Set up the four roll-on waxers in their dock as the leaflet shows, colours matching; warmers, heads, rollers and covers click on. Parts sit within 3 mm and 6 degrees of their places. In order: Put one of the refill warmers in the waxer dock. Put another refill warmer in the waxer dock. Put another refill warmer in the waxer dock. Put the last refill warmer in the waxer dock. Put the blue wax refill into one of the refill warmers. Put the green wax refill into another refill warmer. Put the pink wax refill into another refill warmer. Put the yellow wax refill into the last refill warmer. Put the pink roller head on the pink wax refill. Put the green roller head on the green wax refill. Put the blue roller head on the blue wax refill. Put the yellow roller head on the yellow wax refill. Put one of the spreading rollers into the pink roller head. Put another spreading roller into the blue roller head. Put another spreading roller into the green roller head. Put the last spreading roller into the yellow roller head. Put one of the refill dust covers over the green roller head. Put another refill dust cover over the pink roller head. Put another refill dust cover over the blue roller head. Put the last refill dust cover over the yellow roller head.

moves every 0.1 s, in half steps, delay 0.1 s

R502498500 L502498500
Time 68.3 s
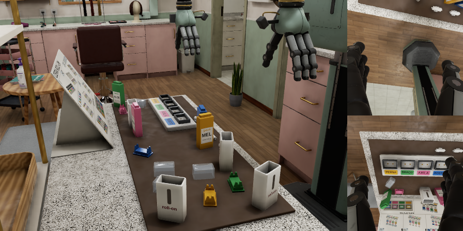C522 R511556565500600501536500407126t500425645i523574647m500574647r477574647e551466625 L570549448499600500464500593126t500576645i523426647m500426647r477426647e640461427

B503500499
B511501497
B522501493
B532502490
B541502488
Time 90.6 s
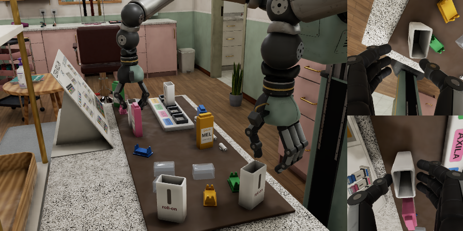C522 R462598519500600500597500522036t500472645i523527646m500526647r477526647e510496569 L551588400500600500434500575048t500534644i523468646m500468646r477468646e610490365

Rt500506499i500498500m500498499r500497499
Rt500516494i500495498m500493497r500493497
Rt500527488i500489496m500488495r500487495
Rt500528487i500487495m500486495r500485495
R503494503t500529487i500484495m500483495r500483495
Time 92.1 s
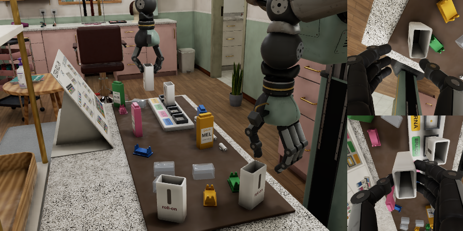C522 R476570549499600500597501523028t500477644i523523646m500522646r477522646e524481601 L551588400500600500434500575048t500534644i523468646m500468646r477468646e610490365

R539470575500498498500e550478555
R540488580e549502561
R539502577e545518560
R535510566500500500500e539524551
R524530545e523526534
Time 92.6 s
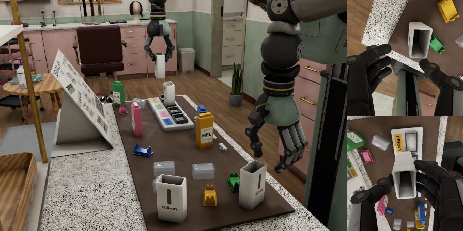C522 R486566570499600499597501524028t500477644i523523646m500522646r477522646e537480619 L551588400500600500434500575048t500534644i523468646m500468646r477468646e610490365

R514550526e505532520
R508570516
R509582513
R509568513
R506546508
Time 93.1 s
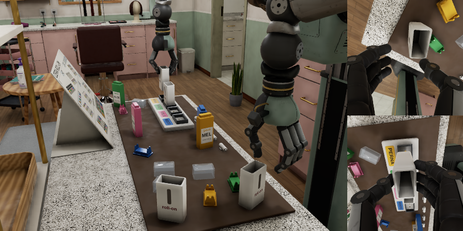C522 R490584577500600499597500524028t500477644i523523646m500522646r477522646e540490626 L551588400500600500434500575048t500534644i523468646m500468646r477468646e609490365

R503520503
R504504501
hold
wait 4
R502498499
hold
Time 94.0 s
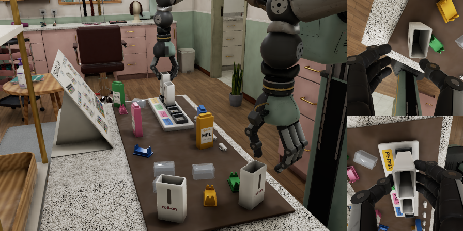C522 R490587577499600499597501524028t500477644i523523646m500522646r477522646e540492626 L551588400500600500434500575048t500534644i523468646m500468646r477468646e609490365

hold
hold
R498504500500498498500
R497508497501496494500
R499510498
R500510500
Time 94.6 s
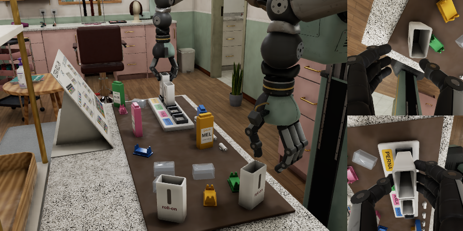C522 R490588577502600500597499525028t500477644i523523646m500522646r477522646e538491625 L551588400500600500434500575048t500534644i523468646m500468646r477468646e610490365

R502510500
R504512501
R502516500
R502518500
R502520500e494516499
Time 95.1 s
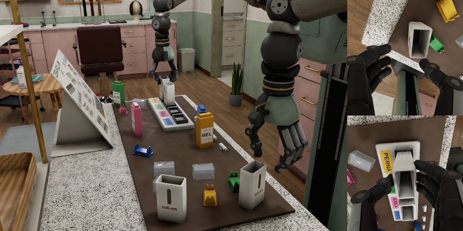C522 R489593577502600500597498526028t500477644i523523646m500522646r477522646e537493624 L551588400500600500434500575048t500534644i523468646m500468646r477468646e610490365

R502524500e492524498
R501524502e494516499
R501520502
R501510502
R503500503
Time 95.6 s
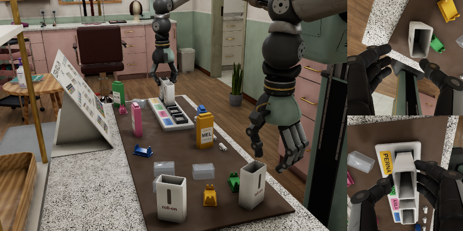C522 R489593576502600500597498526027t500477644i523523646m500523646r477522646e536495624 L552588400500600500434500575048t500534644i523468646m500468646r477468646e609490365

R502494500
R502490500
hold
hold
hold
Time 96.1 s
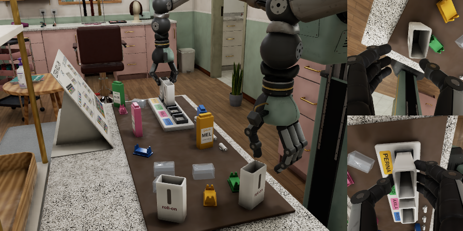C522 R489593577502600500597498526028t500477644i523523646m500523646r477522646e537495624 L551588400500600500434500575048t500534644i523468646m500468646r477468646e610490365

R502496500t500522491i500488496m500487496r500487496 L484494500
R502500500t500508498i500496499m500496499r500496499 L465490502500496500500
Rt500499500i500501500m500501500r500501500 L461494501
L467498502500496500500
R502498500t500499500i500501500 L479500501
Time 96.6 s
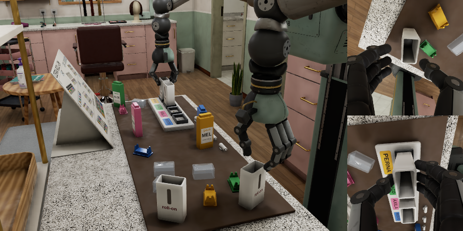C522 R489593577502600500597498526031t500475644i523524646m500524646r477524647e537495624 L543587401500600500432500573048t500534644i523468646m500468646r477468646e603488367

R502494500m500501500r500501500
R502474500t500497500i500503500m500503500r500503500
R502450500t500493500i500507500m500507500r500508500
R499434498500498500500t500491500
R493428494500492500500t500501501i500498500m500498500r500497500
